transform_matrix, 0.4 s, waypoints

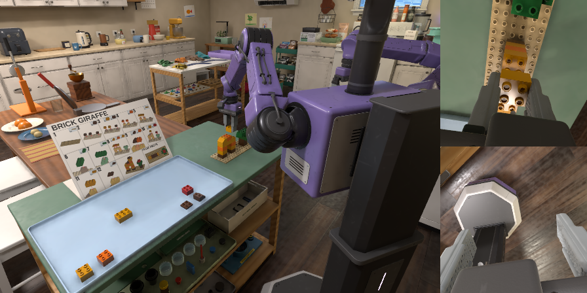R 355 -261 290, 0 0 -100, 0 -100 0, 94. L 571 153 134, -1 1 -100, -87 -49 0, 31. Base. Camera -465 564 618, 84 -29 -46, -34 -94 -2
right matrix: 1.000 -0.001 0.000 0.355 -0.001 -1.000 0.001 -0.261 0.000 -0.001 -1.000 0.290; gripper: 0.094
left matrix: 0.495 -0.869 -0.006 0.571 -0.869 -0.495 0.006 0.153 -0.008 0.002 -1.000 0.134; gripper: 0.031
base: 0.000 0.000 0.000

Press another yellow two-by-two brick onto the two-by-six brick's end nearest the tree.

right matrix: 1.000 0.000 0.000 0.355 0.000 -1.000 0.000 -0.259 0.000 0.000 -1.000 0.291
left matrix: 0.495 -0.869 -0.001 0.574 -0.869 -0.495 0.001 0.149 -0.001 0.000 -1.000 0.129; gripper: 0.021
